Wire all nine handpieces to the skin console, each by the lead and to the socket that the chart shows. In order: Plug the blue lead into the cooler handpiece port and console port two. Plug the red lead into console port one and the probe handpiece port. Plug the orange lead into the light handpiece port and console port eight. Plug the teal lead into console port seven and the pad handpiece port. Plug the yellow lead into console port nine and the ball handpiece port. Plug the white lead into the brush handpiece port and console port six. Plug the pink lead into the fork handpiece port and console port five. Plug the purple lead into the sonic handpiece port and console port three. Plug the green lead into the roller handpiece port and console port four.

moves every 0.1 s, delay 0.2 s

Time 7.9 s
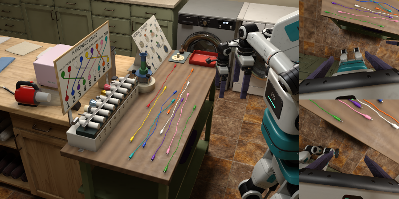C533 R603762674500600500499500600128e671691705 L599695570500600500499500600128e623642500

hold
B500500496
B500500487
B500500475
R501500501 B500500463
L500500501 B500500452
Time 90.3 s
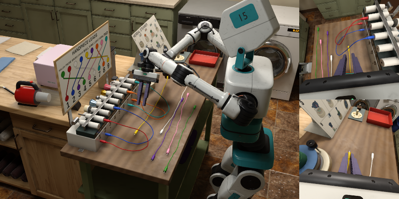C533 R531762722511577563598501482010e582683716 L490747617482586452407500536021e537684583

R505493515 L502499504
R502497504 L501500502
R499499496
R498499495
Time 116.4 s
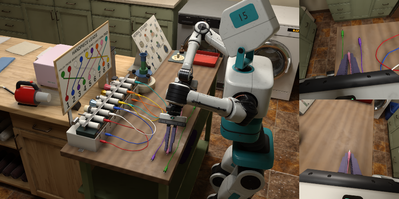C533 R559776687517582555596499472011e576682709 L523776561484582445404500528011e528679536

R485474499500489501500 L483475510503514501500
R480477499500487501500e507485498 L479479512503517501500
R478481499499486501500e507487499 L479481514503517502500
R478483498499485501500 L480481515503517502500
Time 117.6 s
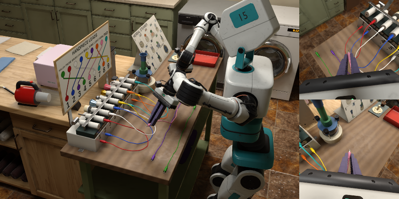C533 R535749683479584551595506529011e585669710 L501747578452586481445488583011e538668520

R477482488499485502500 L482487513504517502500
R476483488499485502500 L481492513504517501500
R476484487499485502500 L482497514504517501500
R474486486499485502500 L482502516503518502500
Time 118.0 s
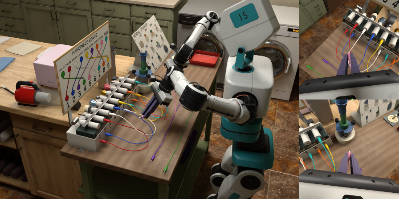C533 R525741678467584544586508550011e586667710 L493740585447585499469481593011e540668513

R472487485499485502500 L483506518503518502500
R471493485499485502500e496501496 L486509521504517502500
R470498485499485502500 L488511523504517502500
R471501485499485502500 L491512525504518502500
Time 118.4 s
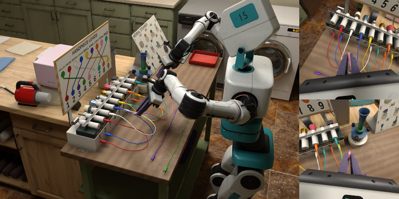C533 R513735672456583533572511568011e586667710 L486742592448584518496477597011e540674508

R472505485499485502500 L493512527504518501500e494510502
R474508484499485502500 L494514528504517501500
R476509484499485502500 L493518528504516501500
R476512485499486502500 L486527525502510501500
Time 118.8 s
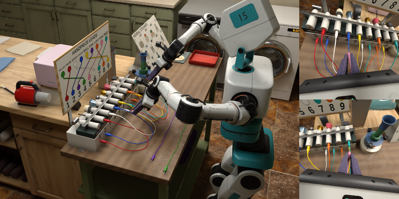C533 R500736665448583521554513583011e583670708 L482747604454581536522471593011e537680509

R477514487499487502500 L478534522501504501500
R480515493499492501500 L477534520
R484514499499497501500 L481529517
R490510501 L488519511
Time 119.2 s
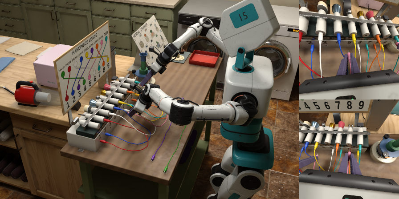C533 R489742659443582509536515592011e578676708 L475760615458580544535469589011e531687516

R495505501 L493511505
R498502500 L497505502
R499502500 L499502501
L499501500
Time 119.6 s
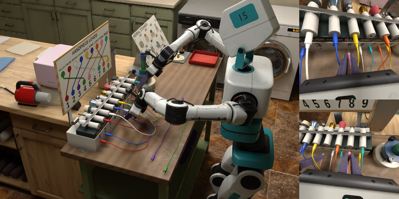C533 R485745659442581508535516592011e576679707 L470768619458579544535469589011e527692523

hold
hold
hold
R498500501500501500500 L497500502500499500500
R495500501 L495500503
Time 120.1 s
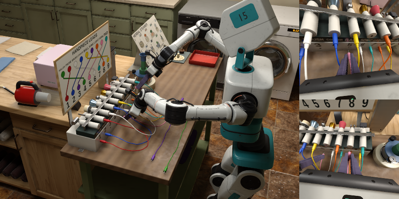C533 R485746659442581508535516592011e576679707 L469768619458579544534469589011e527693524

R493500502 L494501504
R493499503 L493500503
R492499503 L491499503
R490499504 L490498504
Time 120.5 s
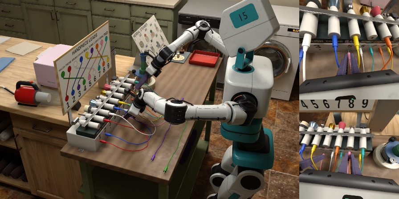C533 R483746660442581509536516592011e575680706 L468768621458579544534469589011e526693525

R489499505 L487498504
R488498505501501501500 L487498503
R488498505 L487498503
R486498506 L485498504e499497507
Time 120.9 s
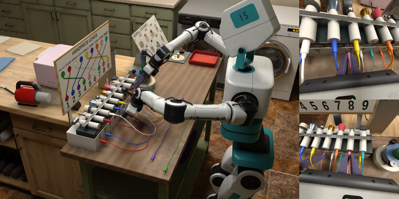C533 R480745661443582508536516592011e574681706 L465768622459580543534469589011e525694528

L485498504e500497504
L490498502
R495499503 L494499501
R500501501 L499500500
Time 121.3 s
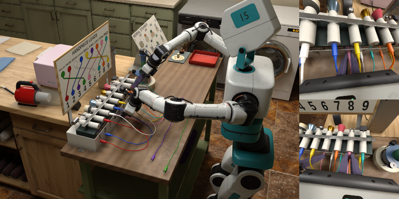C533 R479745661445583509536515592011e572681704 L464768622460581543534469589011e525694530

R501501501 L500500499
hold
hold
R500500501500500499510 L499500500500499500510
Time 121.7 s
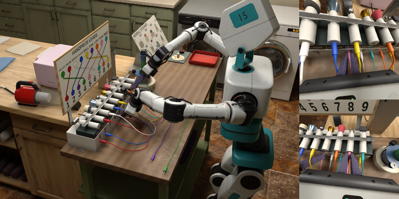C533 R479746661442581509536516592011e573681705 L464768622458579544534469589011e525694528

hold
hold
hold
hold
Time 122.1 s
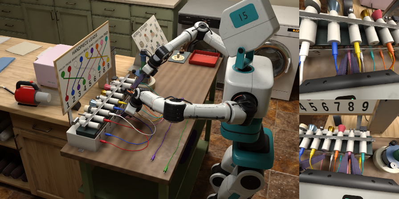C533 R479746661443581509536516592011e573681705 L464768622458579544533469589011e525694529

L501500500
R502499499 L502498499
R507491498 L506490494
R513480498e510486503 L512479488
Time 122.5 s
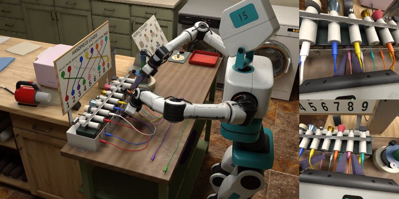C533 R479746662443582509536515592021e573681705 L464768622457579544533469589021e525694529

R521470497 L517467483
R526465497500501500500 L521461479
R528466502500504500500 L523459478
R529471508500508499500 L521460477499499500500e518481473
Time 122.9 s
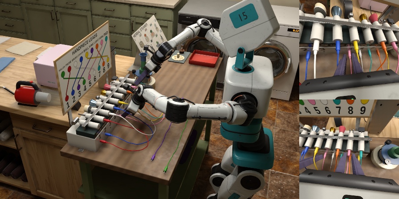C533 R485738661443581509536515592021e577675707 L468759617457579544533469589021e528689521

R527478513501512498500 L514468473498494499500e517481480
R525485517501516498500 L507477468497487498500
R526492517501517498500 L502484466496483498500
R528495516501517498500 L501486466496483498500
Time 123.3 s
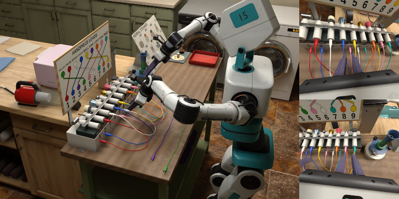C533 R497725664444582516546515587021e585668709 L477742606455579541529470591021e536681510

R527502512501517498500 L502487466496483498500
R524509507501516498500 L504487467496482498500
R520514504501516497500 L507488468496482498500
R517516503501517497500e492494486 L510489470496482498500e509486499
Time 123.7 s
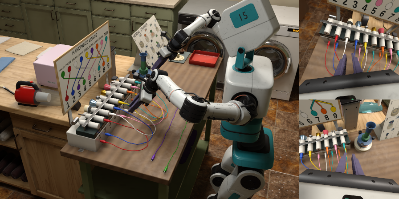C533 R509723670452583530568513572021e588664708 L478735591449582524504474597021e541676505

R516517502501517498500 L512496478496482498500
R516516501501516498500 L513503486495482499500
R516518501501516498500 L512508490495482499500
R517518501501516498500 L512512491496483498500
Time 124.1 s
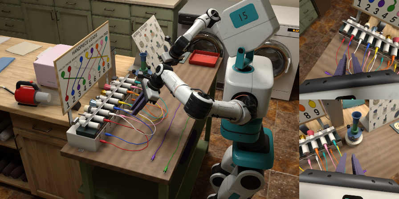C533 R518729671464583542584510553021e585662703 L482731578447585505477480595021e544671505

R517517500501516498500 L513514490496483498500
R517517499501516498500 L514515490496483499500
R518518498501516498500 L514516490496483499500
R519518498501516498500 L515516489497482498500e494496518
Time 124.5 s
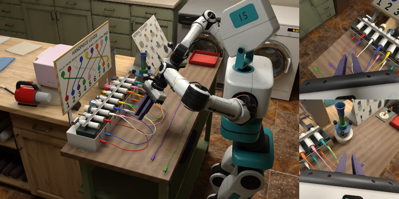C533 R525737671478584550595506530021e580663698 L487736574450585485452486586021e542667512

R519518498501517498500 L516516488497482498500e495497517
R520518498500517499500 L516517488496483498500
R520519499500516499500 L517518487496483498500
R521518499501516498500 L518518486496482498500
